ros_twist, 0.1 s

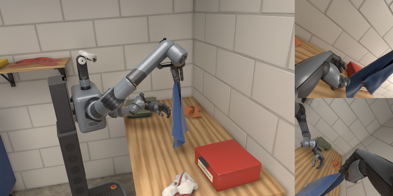R 477 -406 476, 22 17 -96, 35 90 25, 0, tips 14 43 122, 23 47 124, 6 51 126, -13 47 121. L 482 -236 205, -1 -97 -26, -100 1 0, 26, tips 17 -27 123, 26 -70 124, 6 -69 125, -15 -70 121. Base. Camera -79 -1425 844, 33 87 -37, 92 -38 -6

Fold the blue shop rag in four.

right_twist: {linear: {x: 0.000, y: 0.000, z: 0.000}, angular: {x: 0.00, y: 0.00, z: 0.00}}
right_gripper: {position: 0.000}
right_thumb: {thumb_x: 0.000, thumb_y: 0.000, thumb_z: 0.000}
right_index: {index_x: 0.000, index_y: 0.000, index_z: 0.000}
right_middle: {middle_x: 0.000, middle_y: 0.000, middle_z: 0.000}
right_ring: {ring_x: 0.000, ring_y: 0.000, ring_z: 0.000}
left_twist: {linear: {x: -0.043, y: -0.111, z: -0.001}, angular: {x: -0.09, y: -0.02, z: -0.05}}
left_gripper: {position: 0.027}
left_thumb: {thumb_x: 0.000, thumb_y: 0.046, thumb_z: 0.007}
left_index: {index_x: -0.001, index_y: 0.012, index_z: 0.000}
left_middle: {middle_x: 0.000, middle_y: -0.017, middle_z: 0.000}
left_ring: {ring_x: 0.000, ring_y: 0.000, ring_z: 0.000}
cmd_vel: {linear: {x: 0.000, y: 0.000}, angular: {z: 0.00}}
